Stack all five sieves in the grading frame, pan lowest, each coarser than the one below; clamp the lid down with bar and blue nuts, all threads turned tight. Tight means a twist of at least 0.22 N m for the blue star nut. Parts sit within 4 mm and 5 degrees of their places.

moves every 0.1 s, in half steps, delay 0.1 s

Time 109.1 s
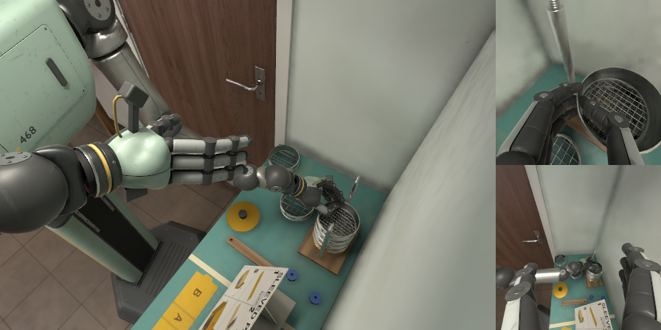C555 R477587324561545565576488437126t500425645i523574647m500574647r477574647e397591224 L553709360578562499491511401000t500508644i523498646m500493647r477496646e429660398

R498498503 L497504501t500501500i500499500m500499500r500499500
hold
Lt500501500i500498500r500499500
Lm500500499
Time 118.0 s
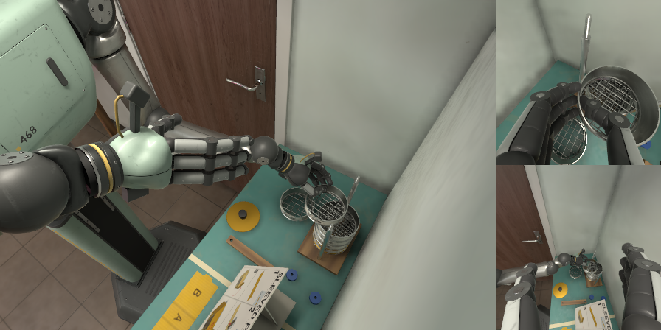C555 R477587324561545565576488437126t500425645i523574647m500574647r477574647e397591224 L545697366574566489484502401000t500508644i523495646m500493646r477496646e419664407

L531510478494502499500e533490482
L511518492
L502518501
L498514503
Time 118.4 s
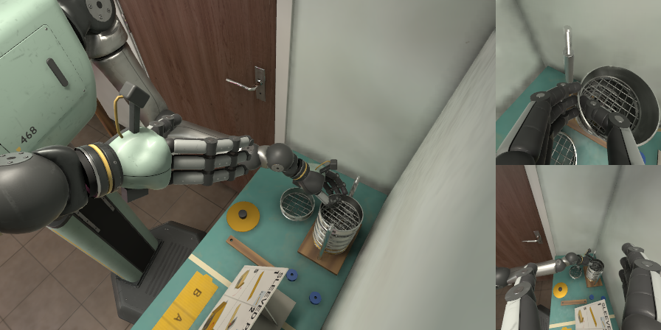C555 R477587324561545565576488437126t500425645i523574647m500574647r477574647e397591224 L553699360574565486483498402000t500508644i523495646m500493646r477496646e426662403

L498506503502500501500
L497502505504500500500
L498500503504500500500
L499500502504500500500t500485492i500505498m500509496r500507497
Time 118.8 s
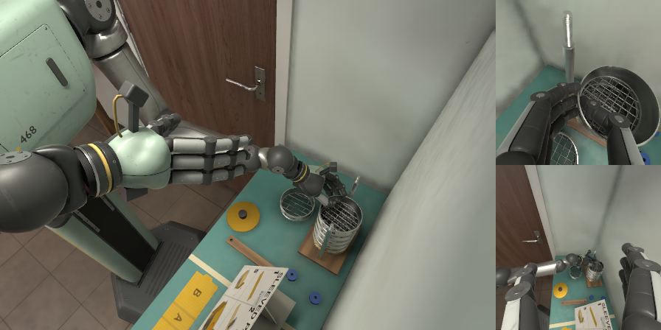C555 R477587324561545565576488437126t500425645i523574647m500574647r477574647e397591224 L553701360574566487483500402000t500508644i523495646m500493646r477496646e427661403

L498500499t500495498i500502499m500503499r500502499
L498500499t500501500i500499500m500499500r500499500
hold
L498500499t500501500m500499500r500499500
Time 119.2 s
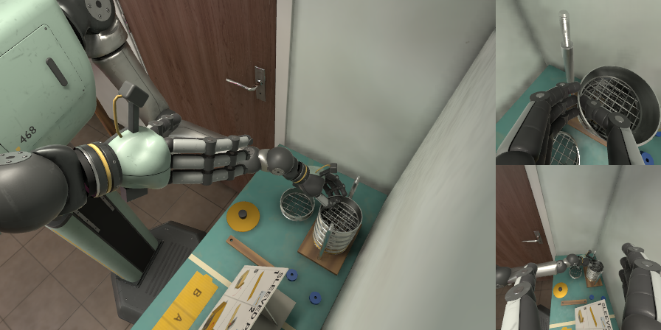C555 R477587324561545565576488437126t500425645i523574647m500574647r477574647e397591224 L553701360574566488483502402001t500510645i523494646m500491646r477495646e427661403

Li500499500m500499500r500499500
Lt500503500i500497500m500497500r500497500
Lt500507500i500491500m500493500r500490500
Lt500508500i500489500r500489500
Lt500505500r500492500
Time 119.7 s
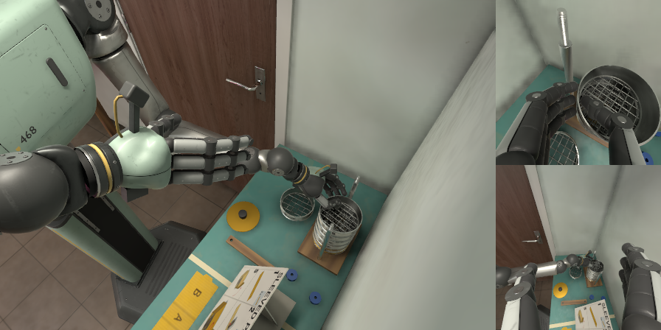C555 R477587324561545565576488437126t500425645i523574647m500574647r477574647e397591224 L553702360574566488483502402010t500514645i523488646m500487646r477489646e427661403

Li500496500
Li500500501
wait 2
Lr500500501
hold
L500496504
hold
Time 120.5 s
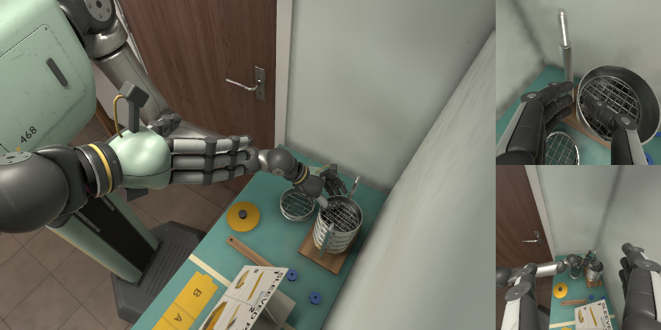C555 R477587324561545565576488437126t500425645i523574647m500574647r477574647e397591224 L553702360574566488483502402016t500518645i523483647m500484646r477483647e427661403

hold
hold
L497474501
L492452507
L462454527503500499500
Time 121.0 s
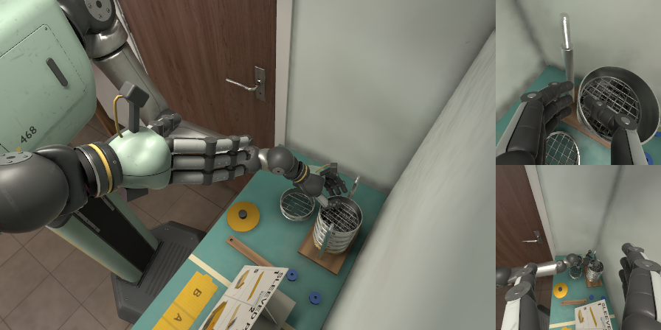C555 R477587324561545565576488437126t500425645i523574647m500574647r477574647e397591224 L553699360574566488483501402016t500518645i523483647m500484646r477483647e427661403

L431468549504496500500e451516546
L416488561504494500500e437516556
L415504567504494500500e430512555
L424532565506494501500e431506546
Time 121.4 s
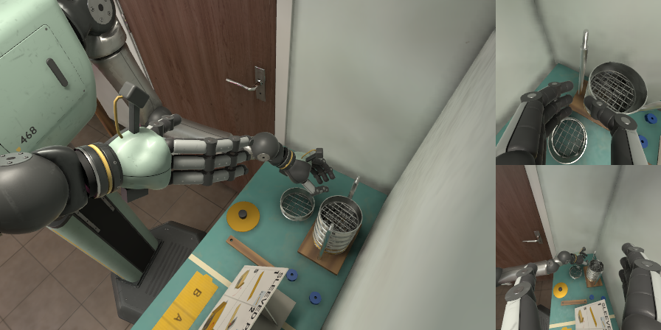C555 R477587324561545565576488437126t500425645i523574647m500574647r477574647e397591224 L541692369574566491485504401016t500518645i523483647m500484646r477483647e417664411

L441560565506494501500e440502538
L463582555505494503500e457500524
L482596545503494502500e477500512
L491602541504496500500e493500505
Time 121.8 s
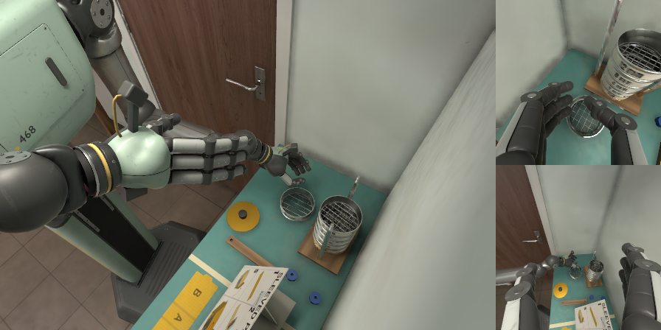C555 R477587324561545565576488437126t500425645i523574647m500574647r477574647e397591224 L528704382574567497489507401016t500518645i523483647m500484646r477484647e404665420

L492596539504496500500e499500502
L492576530e504500500
L494550519502498501500e507500499
L496526511502498501500
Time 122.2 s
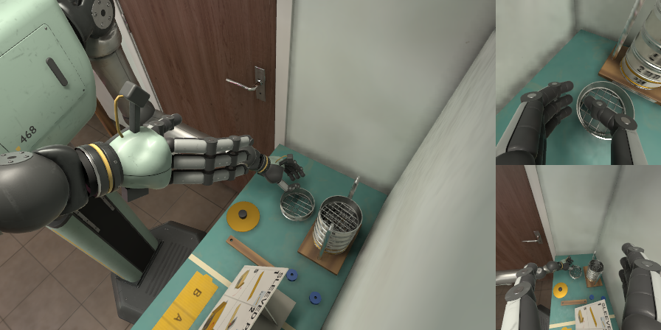C555 R477587324561545565576488437126t500425645i523574647m500574647r477574647e397591224 L527724389574568501492510401016t500518645i523483647m500484646r477483647e403665421

hold
hold
L497498501
hold
L499510502
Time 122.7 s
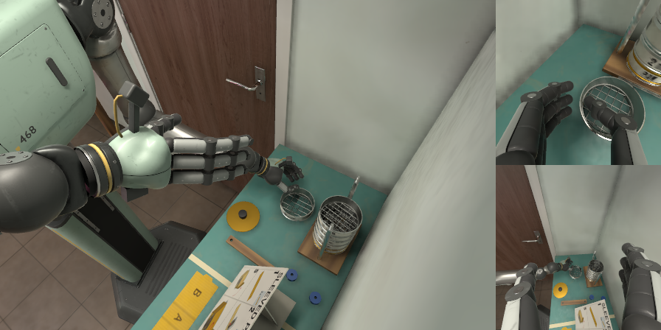C555 R477587324561545565576488437126t500425645i523574647m500574647r477574647e397591224 L527728391573568502493511401016t500518645i523483647m500484646r477483647e403665421

L500526500499500497500
L499536497497500496500
L499538497
L498532499498500499500t500497500i500504499m500503500r500504499
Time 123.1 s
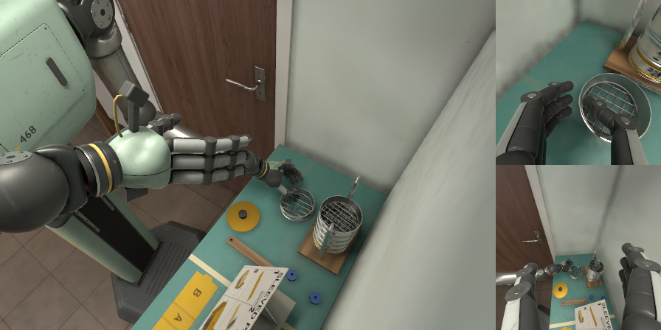C555 R477587324561545565576488437126t500425645i523574647m500574647r477574647e397591224 L527733390574567502493510401016t500518645i523483647m500484646r477483647e404665419

L497526501t500496500i500506500m500505500r500506500
L497518501t500496500
Lt500496500i500505500m500505500r500505500
L499500502t500496500i500506500m500505500r500506500
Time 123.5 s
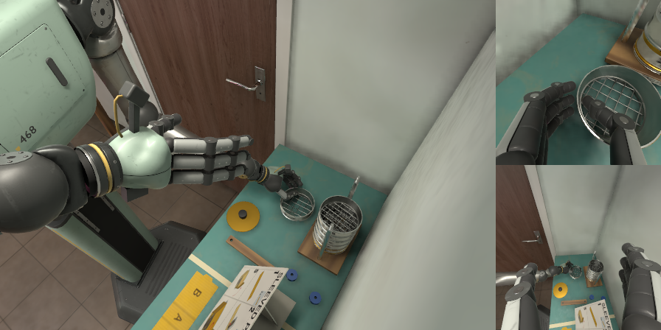C555 R477587324561545565576488437126t500425645i523574647m500574647r477574647e397591224 L527739390575567501493510401010t500515645i523488647m500487647r477488647e406665418

Lt500496500i500506500m500505500r500506500
Lt500496500i500505500m500505500r500505500
L497496501t500496501i500501500m500500499
L497492501t500496498i500503498m500502498r500502498
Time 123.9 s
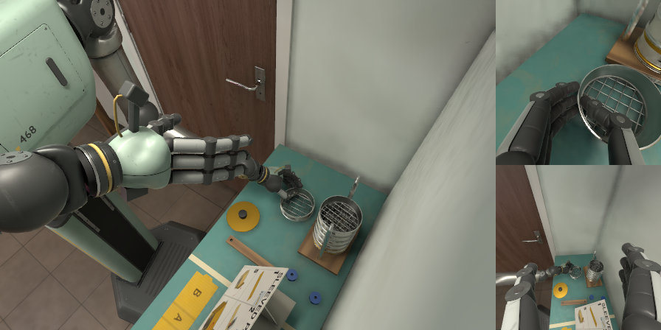C555 R477587324561545565576488437126t500425645i523574647m500574647r477574647e397591224 L527739390574567501493510401002t500511645i523493647m500492647r477494647e406665418

L499476502t500488494i500507497m500507497r500506497
L499454502t500481489i500511495m500511496r500510495
L500432500t500480489m500511496r500511495e488500514
L500414496t500480488m500512495r500512494e488498514
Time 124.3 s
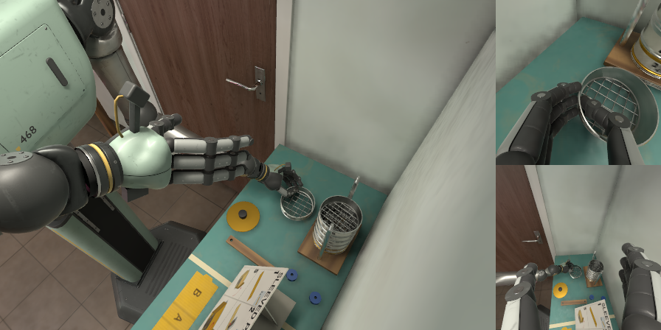C555 R477587324561545565576488437126t500425645i523574647m500574647r477574647e397591224 L527734390574567501493510401000t500510645i523497646m500493646r477495646e404665419

L498408487i500505498e490498510
L496406479499502497500t500480489r500512495
L497406473501504498500
L496406470500504500500
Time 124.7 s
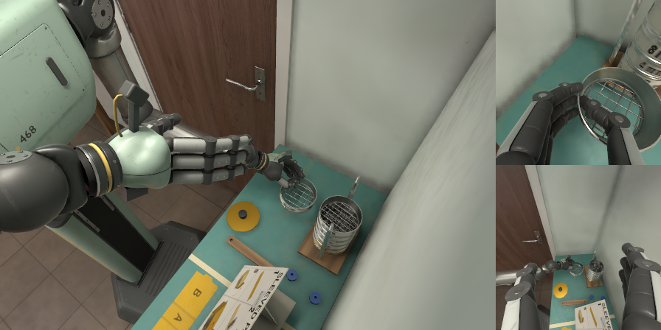C555 R477587324561545565576488437126t500425645i523574647m500574647r477574647e397591224 L527715388575566501492510401000t500509644i523498645m500493646r477496646e401665421

L498408471500504500500
L497410473e523500497
L497424477498502499500e528500499
L495446484
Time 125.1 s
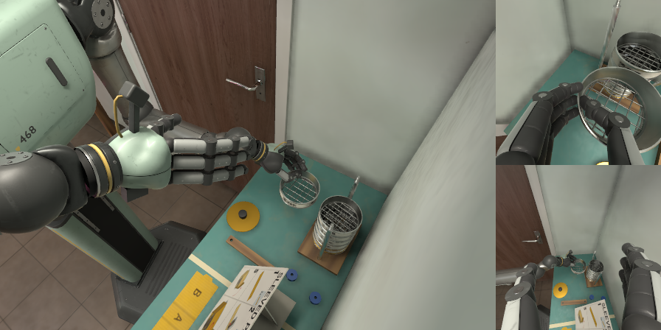C555 R477587324561545565576488437126t500425645i523574647m500574647r477574647e397591224 L526695381575566499489510401000t500509644i523498645m500493646r477496646e404665420

L497466489500502500500
hold
hold
hold
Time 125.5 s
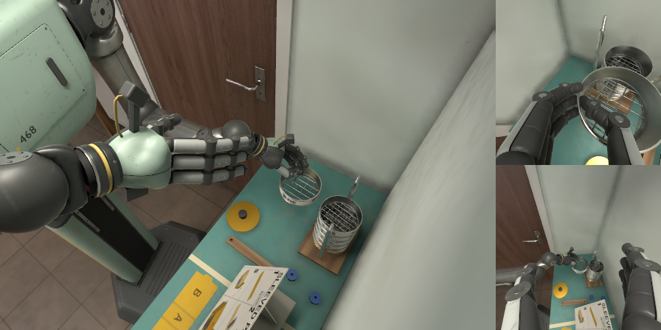C555 R477587324561545565576488437126t500425645i523574647m500574647r477574647e397591224 L525688378575566498488510401000t500509644i523498645m500493646r477496646e407665420

hold
L514498492498500499500
L532498479497500498500
L554498466495498497500
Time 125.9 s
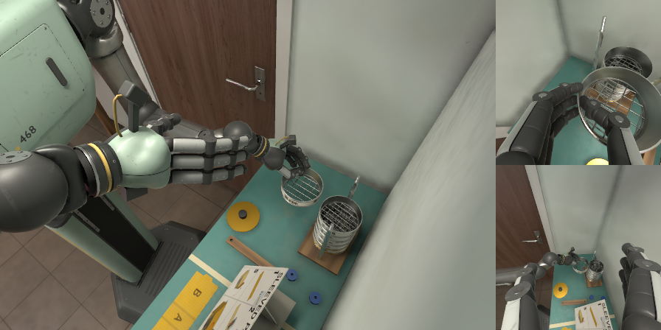C555 R477587324561545565576488437126t500425645i523574647m500574647r477574647e397591224 L528688377575566497488510401000t500509644i523498645m500493646r477496646e408665419

L567498455496498495500i500504498m500513494
L574498450e566490452
L571498450496500495500e567486455
L564498456
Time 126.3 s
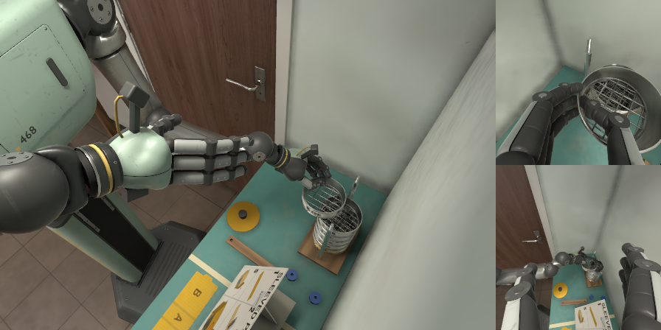C555 R477587324561545565576488437126t500425645i523574647m500574647r477574647e397591224 L543688367577564497489508401000t500509644i523498645m500493646r477496646e419664409

L553500463496500495500
L532510479
L512520491498500499500
L500520500
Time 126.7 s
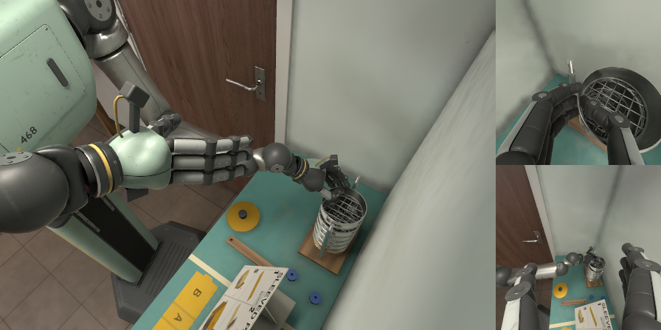C555 R477587324561545565576488437126t500425645i523574647m500574647r477574647e397591224 L553690360578562496490506401000t500509644i523498645m500493646r477497646e428661401

L496514503
L497506505502500501500t500480488i500503499r500510495
L497500505504500500500
L500498504505500498500
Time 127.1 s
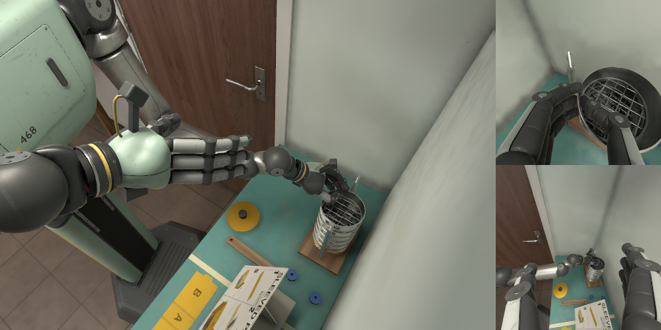C555 R477587324561545565576488437126t500425645i523574647m500574647r477574647e397591224 L553693360578563497490508401000t500509644i523498645m500493646r477497646e428661401

L499500502504500500500t500484492m500510496r500508497
L498498499t500495498i500501500m500503499r500503499
Lt500501500i500499500m500499500r500499500
L498498499
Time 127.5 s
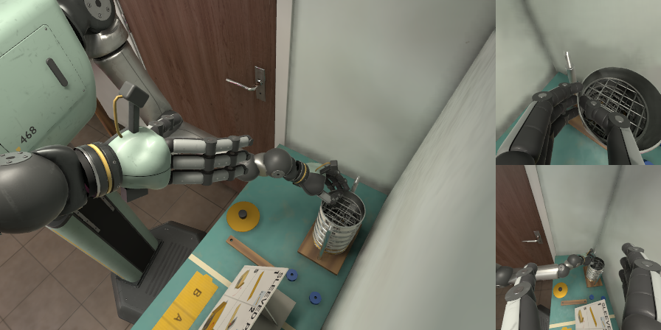C555 R477587324561545565576488437126t500425645i523574647m500574647r477574647e397591224 L553693360578563499490510401000t500509644i523498645m500492647r477496646e429660401

Lt500501500i500498500m500499500r500499500
Li500498500r500499500
Lt500503499i500496500m500497499r500497499
Lt500508500i500488501m500493500r500490500
Lt500508500i500487501m500492500r500489500
Lt500505500i500491501m500495500r500492500
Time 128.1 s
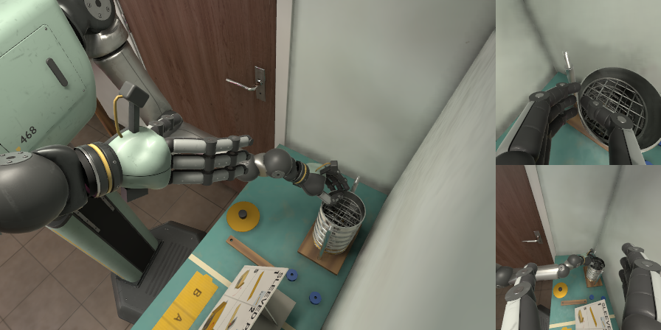C555 R477587324561545565576488437126t500425645i523574647m500574647r477574647e397591224 L553693360578563499490510401007t500513644i523493645m500488646r477492646e429660401

Lt500502500m500498500r500496500
hold
hold
hold
L499480502
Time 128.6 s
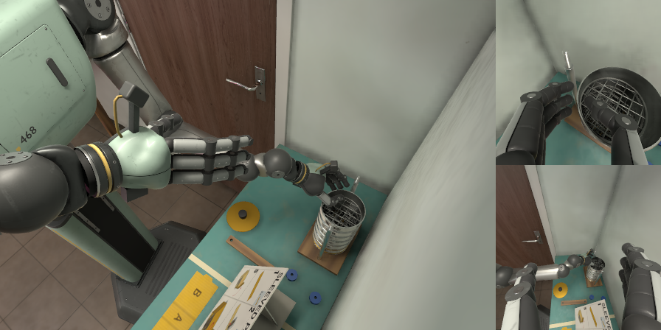C555 R477587324561545565576488437126t500425645i523574647m500574647r477574647e397591224 L553693360578563499490510401017t500518645i523484646m500484646r477484646e429660401

L495462504
L477456517e495504520
L454460534
L437470547
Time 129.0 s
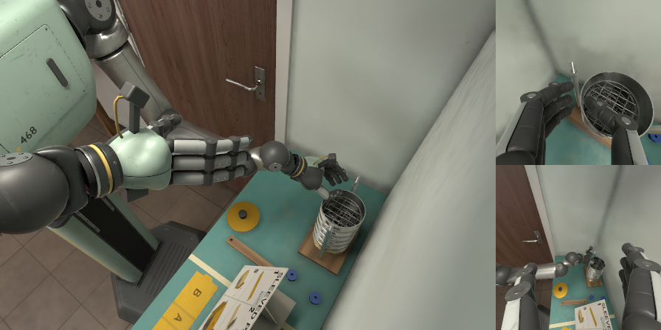C555 R477587324561545565576488437126t500425645i523574647m500574647r477574647e397591224 L550686362578563499490510401017t500518645i523484646m500484646r477484646e429661403

L430482552501500498500
L427490553
L431492549e449508550
L449496538
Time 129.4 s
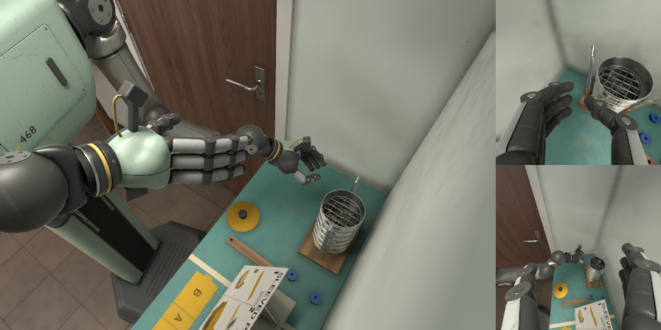C555 R477587324561545565576488437126t500425645i523574647m500574647r477574647e397591224 L535682373578562498490510401017t500518645i523484646m500484646r477484646e417664413

L465498526
L483498514
hold
hold
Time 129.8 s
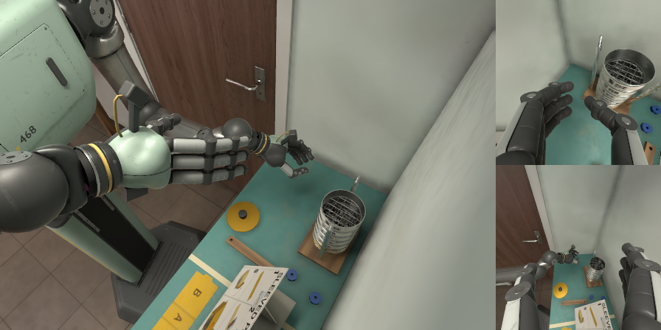C555 R477587324561545565576488437126t500425645i523574647m500574647r477574647e397591224 L528682377578562498490510401017t500518645i523484646m500484646r477484646e410665419

hold
Li500499501r500499501
Lt500508504i500491503m500492503r500487504
Lt500525506i500473505m500474505r500458504
Lt500542504i500459503m500459503r500433493
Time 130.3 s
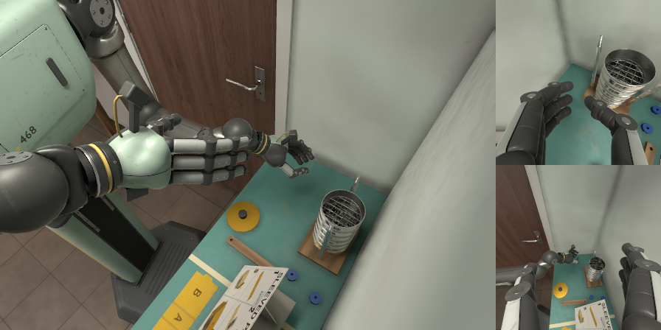C555 R477587324561545565576488437126t500425645i523574647m500574647r477574647e397591224 L529682377578562499490510401019t500519645i523482647m500482647r477481647e410665419

Lt500547498i500452497m500452497r500432482
Lt500536496i500465495m500465495r500453480
hold
Lt500514496r500490492
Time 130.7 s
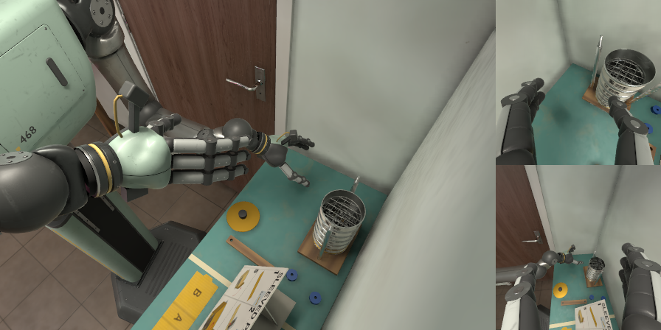C555 R477587324561545565576488437126t500425645i523574647m500574647r477574647e397591224 L529682377578562499490510401112t500563649i523433649m500434649r477408637e410665419

Lt500508497
L495500502t500502498i500501500m500501500
L480514498499502502500t500496499i500505500m500505500
L463532496497504501500t500492500i500508500m500508500
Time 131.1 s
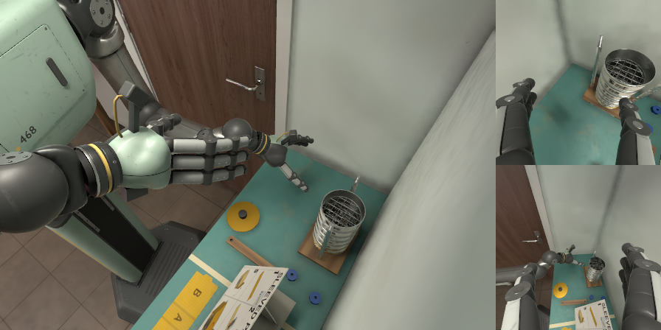C555 R477587324561545565576488437126t500425645i523574647m500574647r477574647e397591224 L528682377578562499490510401126t500575645i523427647m500427647r477400631e410665419

L445550492497508501500t500491500i500510500m500510500
L431562489496512500500t500490499i500510499m500510499e430494532
L423572487495512502500t500491499i500510499m500511499e429490536
L423572487495512502500t500493500i500510500m500511500e436488533
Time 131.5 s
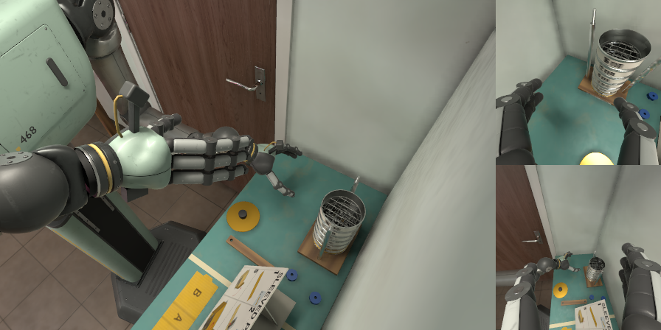C555 R477587324561545565576488437126t500425645i523574647m500574647r477574647e397591224 L518692375577563493484508402108t500565645i523438647m500439647r477400632e398664423

L424572485495512502500t500494500i500511500m500511500e441486531
L421574486495512502500t500494500i500511500m500511500
L424572488496512503500t500492500i500512500m500511500
L423574487496512503500t500492500i500512500m500511500
